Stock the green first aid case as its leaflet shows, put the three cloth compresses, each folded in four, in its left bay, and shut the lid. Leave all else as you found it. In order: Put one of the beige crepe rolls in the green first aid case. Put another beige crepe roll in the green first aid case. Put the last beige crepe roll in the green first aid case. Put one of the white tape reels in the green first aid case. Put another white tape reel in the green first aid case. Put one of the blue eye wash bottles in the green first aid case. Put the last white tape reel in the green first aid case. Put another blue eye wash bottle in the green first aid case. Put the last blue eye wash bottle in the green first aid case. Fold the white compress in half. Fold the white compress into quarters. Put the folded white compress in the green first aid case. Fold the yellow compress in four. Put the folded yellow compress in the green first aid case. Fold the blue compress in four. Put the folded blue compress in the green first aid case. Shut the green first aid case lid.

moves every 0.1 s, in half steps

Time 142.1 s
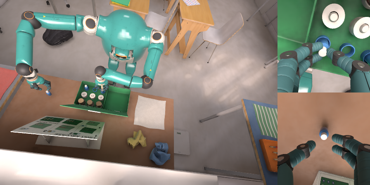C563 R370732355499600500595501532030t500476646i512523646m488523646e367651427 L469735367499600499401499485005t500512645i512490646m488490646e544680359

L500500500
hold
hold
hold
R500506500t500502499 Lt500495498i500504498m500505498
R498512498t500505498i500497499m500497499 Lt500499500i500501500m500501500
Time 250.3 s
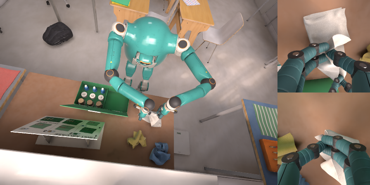C563 R548731316500600497541502591000t500496642i512504643m488503646e487677363 L581725321491600499470497405000t500514644i512502645m488502645e650666360

R487460508498532498500t500510495m500486494 L507464495502490498500e502474500
R487458508498532498500 L505462495502490498500
R489458507496532500500 L507462495500492498500
R491460509496532500500t500511495i500497499m500486493 L508464497500492498500
R489460509498534500500e484478498 L506462497498492498500
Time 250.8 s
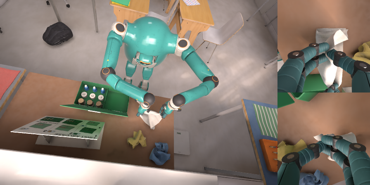C563 R544720319500600494567505574000t500496643i512504643m488502647e482673363 L583715320493600499478497402000t500514643i512502645m488502645e651660360

R489458509498534498500 L503462496496494498500
R489458507496532498500i500496499m500485493 L504462498496494498500
R491456505496532498500t500511494e486472500 L504462498496494498500
R491456505496532497500i500496498e484462500 L504462498494496499500
R491456505496532497500e482466502 L502462498494496499500
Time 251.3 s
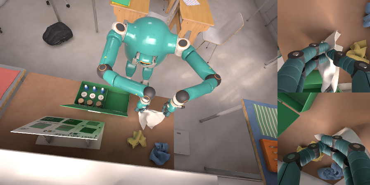C563 R541708320500600490587505550000t500497643i512503643m488503647e477666362 L584704319494600494483493402000t500514643i512502645m488502645e651655360

R491456505496534497500t500512494i500496498e486462502 L502462498494496499500
R493456505496534497500e488458501 L502464498494496499500
R493454505496532497500e490460501 L502460498494496499500
R493456507496532498500m500484492e490462503 L504462500494496497500
R491454505496532498500e491456505 L504462498492496497500
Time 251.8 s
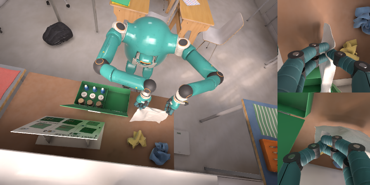C563 R539696322499599486598503520000t500497643i512503643m488503647e474655363 L585694319496599488487487402000t500514643i512502645m488502645e651650361

R493456505496530497500e493462505 L502464498
R493464505496528498500e493474505 L502470498496498498500
R494474503498520498500 L502478498496498498500
R496482500500512498500 L502486500496498498500t500488495
R498492500500506500500 L500492500
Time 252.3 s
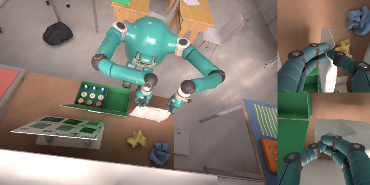C563 R537687323499599483600501498000t500497643i512503643m488503648e472649364 L585686318498598483489482402000t500514643i512502645m488502645e651647361

hold
hold
Ri500495498
Rt500511494
hold
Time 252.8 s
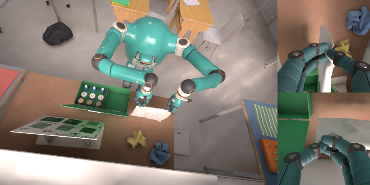C563 R537687323498599483600502498000t500498643i512503643m488502647e473649364 L585686318498598482489482402000t500514644i512502645m488502645e651647361

hold
hold
hold
hold
hold
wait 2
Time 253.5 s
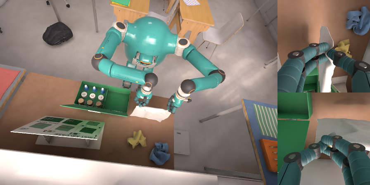C563 R537687323498599483600502498000t500498643i512503643m488502647e473649364 L585686318498598482489482402000t500514644i512502645m488502645e651647361

hold
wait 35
B500501500
B500504500
B500509500
B500516500
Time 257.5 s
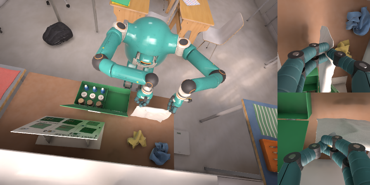C563 R539687323498599483600501498000t500498643i512503643m488502647e474649364 L586686318498598482489482402000t500514644i512502645m488502645e653647361

B500522500
B500526500
B500530500
B500533500
B500534500
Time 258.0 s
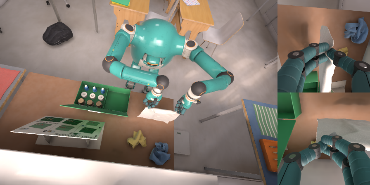C563 R554687321498599483600501498000t500498643i512503643m488502647e489649362 L601686316498598482489482402000t500514644i512502645m488502645e667647359

B500534500
B500534501
B500532501
B500529500
B500525500
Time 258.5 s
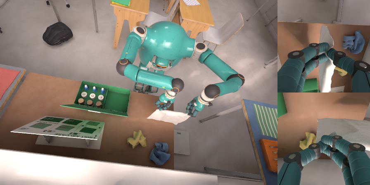C563 R572687319498599483600502498000t500498643i512503643m488502647e507649360 L620686314498598482489482402000t500514643i512502645m488502645e686647357

B500520500
B500515500
B500509500
hold
hold
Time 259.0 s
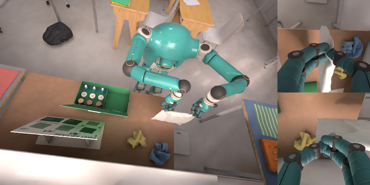C563 R579687318498599483600502498000t500498643i512503643m488502647e514649359 L627686313498598482489482402000t500514643i512502645m488502645e693647356

hold
hold
hold
hold
hold
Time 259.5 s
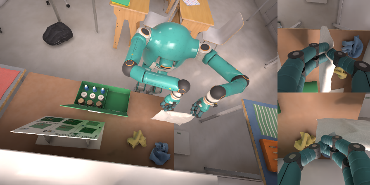C563 R579687318498599483600502498000t500498643i512503643m488502647e514649359 L627686313498598482489482402000t500514643i512502645m488502645e692647356

hold
hold
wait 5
R500504496 L500504496
R497508488 L499508488
R495518478 L495516478
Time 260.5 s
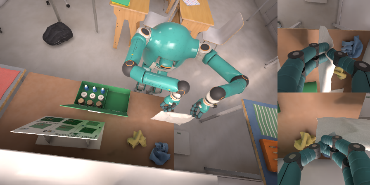C563 R578688317498599483600502498000t500498643i512503643m488502647e514649359 L626687312498598482489482402000t500514643i512502645m488502645e692647356

R494524470 L494524470
R492528469 L494528466
R493530473498500500500 L494530470
R497534492496500500500 L497532490498500500500
R501536512 L499534512496500500500
